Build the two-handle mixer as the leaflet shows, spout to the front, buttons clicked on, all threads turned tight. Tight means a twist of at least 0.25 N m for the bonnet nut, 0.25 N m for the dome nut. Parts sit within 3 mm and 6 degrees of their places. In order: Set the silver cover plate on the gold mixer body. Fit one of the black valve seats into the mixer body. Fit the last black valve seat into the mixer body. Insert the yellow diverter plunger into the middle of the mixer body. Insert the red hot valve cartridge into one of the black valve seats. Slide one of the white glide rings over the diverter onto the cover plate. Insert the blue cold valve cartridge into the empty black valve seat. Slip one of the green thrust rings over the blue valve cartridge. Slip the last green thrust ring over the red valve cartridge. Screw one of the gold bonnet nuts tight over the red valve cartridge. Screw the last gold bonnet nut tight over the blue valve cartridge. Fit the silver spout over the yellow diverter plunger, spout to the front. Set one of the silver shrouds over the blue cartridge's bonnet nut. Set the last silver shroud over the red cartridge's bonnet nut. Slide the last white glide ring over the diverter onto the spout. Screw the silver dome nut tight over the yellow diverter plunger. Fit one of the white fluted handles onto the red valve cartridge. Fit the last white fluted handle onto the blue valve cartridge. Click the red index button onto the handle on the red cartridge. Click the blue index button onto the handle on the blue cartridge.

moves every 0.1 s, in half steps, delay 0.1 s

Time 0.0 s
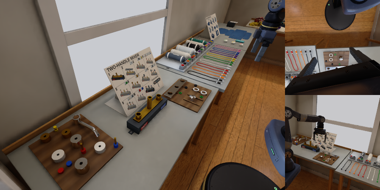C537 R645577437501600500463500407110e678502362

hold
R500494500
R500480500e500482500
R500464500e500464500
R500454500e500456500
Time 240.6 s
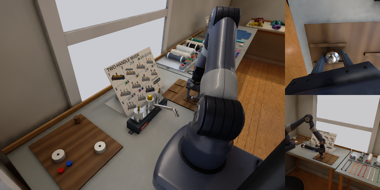C537 R587659452500600499407500535046e575531406

hold
hold
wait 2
R498482499
R498464499
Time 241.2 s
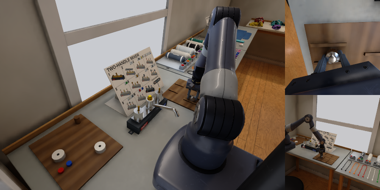C537 R587659452500600499407500535040e575531406

R486442491502490500500
R471432482500480500500
R460436479500472500500
R453448476500466500500
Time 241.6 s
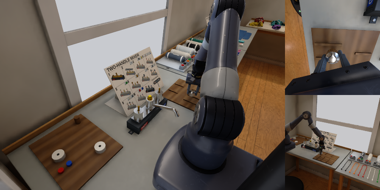C537 R583647450500600500403500526040e572523401

R450456473500464500500
R450462473498464500500
R450466473498464500500
R448468473500464500500
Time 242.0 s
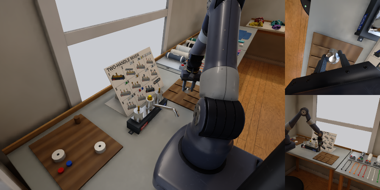C537 R572637444500600499400500498040e565513393

R448470473500466500500
R450472473500466500500
R450474473500464502500
R450476473500464502500
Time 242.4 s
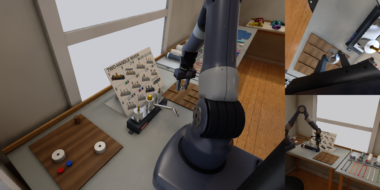C537 R561631438501600500404500472040e559507387

R450478473500464500500
R450478473500464500500
R451478475500464500500
R451480475498464500500
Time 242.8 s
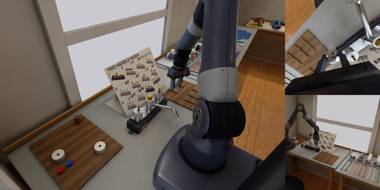C537 R550626433500600500416500446040e554503381

R451480475498466500500
R450482473500466500500
R450484473500464500500
R450484473500464500500
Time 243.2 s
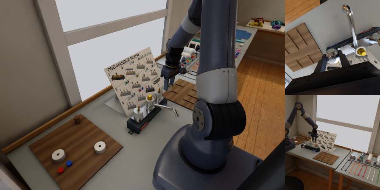C537 R539622427501600500433500426040e549499375

R450486473500464502500
R451488475500464502500
R451490475500464500500
R450494473498464500500
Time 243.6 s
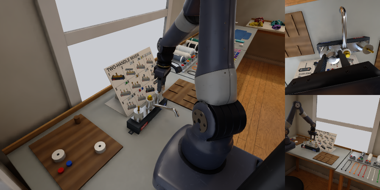C537 R527620422500600500457500410040e544497370

R450498473498466500500
R453504474500466500500
R462520480500472500500
R476534487500482502500
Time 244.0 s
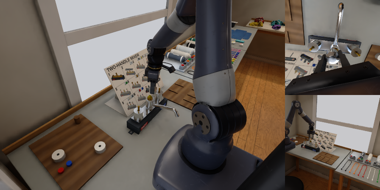C537 R517620416501600500482500402040e540497367

R488532495
R498524499
R502512500500500500500
R502502500
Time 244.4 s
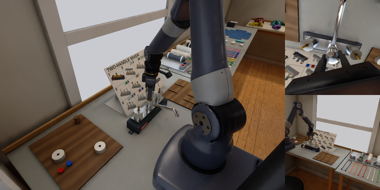C537 R514627415500600500487500401040e536499371

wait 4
R502500500
hold
hold
hold
R502500500
R502502500
R502504500
R500504500
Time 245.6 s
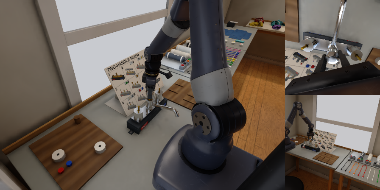C537 R515627415500600500487500401040e536500371

R500504500
R500504500
R502506500
R502506500
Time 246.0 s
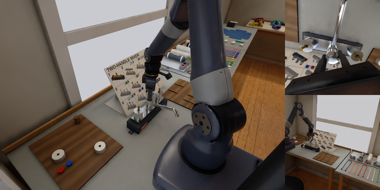C537 R515628415500600500487500401040e536500372

R502504500
R500504500
hold
hold
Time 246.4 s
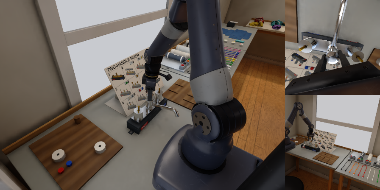C537 R515630415500600500487500401040e535501373

R500502500500542500500
R500502500500586500500
R500502500500600500500
R500502500500600500500
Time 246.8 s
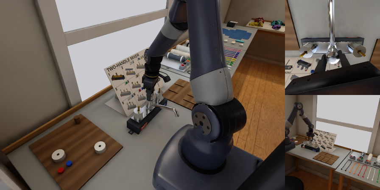C537 R515630415500600500457500410040e535501373

R500502500500602500500
R502502501500604500500
R502502501500602500500
R502502501500602500500
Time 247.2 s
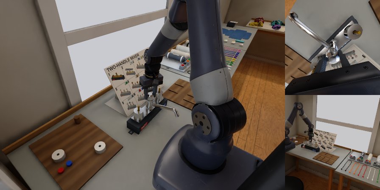C537 R515630415500600500407500464040e535501373

R502502501500602500500
R502502501500602500500
R502502501500602500500
R502502501500604500500
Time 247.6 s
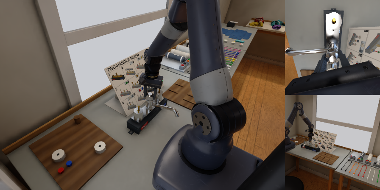C537 R514630415500600500408500539040e535501373

R502502501500602500500
R502502501500602500500
R502502501500602500500
R504502501500602500500
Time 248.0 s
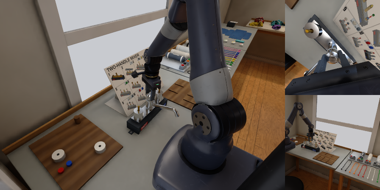C537 R514630415500600500461501592040e535501373

R504502499500602500500
R504502499500602500500
R504502499500602500500
R504502499500594500500
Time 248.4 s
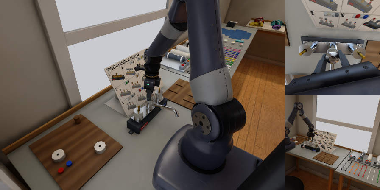C537 R514630415500600500537500593040e535501373

R504502499500560500500
R504502499500522500500
hold
hold
